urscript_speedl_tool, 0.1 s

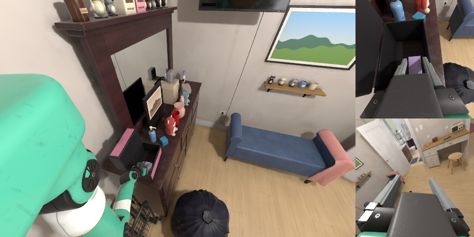R 167 559 -271, 96 27 7, -9 52 -85, 80. L -205 820 437, 14 71 70, 98 0 -20, 43. Base. Head 86 43. Camera 938, 0 68 73, 100 0 0

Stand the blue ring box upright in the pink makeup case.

speedl(in_tool([0.000, 0.000, 0.000, 0.00, 0.00, 0.00]), a=5) # right
rq_move(0) # right
speedl(in_tool([0.164, 0.004, -0.114, 0.00, 0.18, 0.00]), a=5) # left
rq_move(119) # left
set_base([0.000, 0.000, 0.00])
set_head([0.00, 0.00])
